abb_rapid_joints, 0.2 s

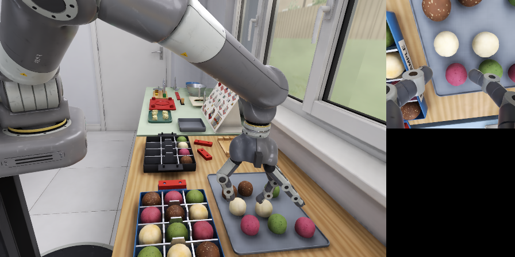R joints 77 58 66 103 -81 73 20, 529 -281 89, 1 0 -100, 88 -47 1, 54, tips 0 -40 176, 30 122 160, 0 37 178, -30 125 157. Torso joints 682. Base. Camera 182 -659 462, 40 84 -37, 91 -42 5
MoveAbsJ [77.1,57.6,65.6,103.5,-80.7,72.7,19.7], vmax, fine, tool0;
g_MoveTo 53.8;
Set_thumb [0.0,-39.6,175.8];
Set_index [30.3,121.8,159.6];
Set_middle [0.0,37.4,177.7];
Set_ring [-30.3,124.7,157.0];
Set_torso [681.8];
Set_base [0.0,0.0,0.0];

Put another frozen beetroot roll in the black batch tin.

MoveAbsJ [76.7,58.5,63.9,101.7,-80.8,72.1,21.0], vmax, fine, tool0;
Set_thumb [0.0,-39.9,175.8];
Set_index [30.3,124.9,156.6];
Set_middle [0.0,37.5,177.6];
Set_ring [-30.3,124.7,156.9];
Set_base [-0.1,0.0,0.0];
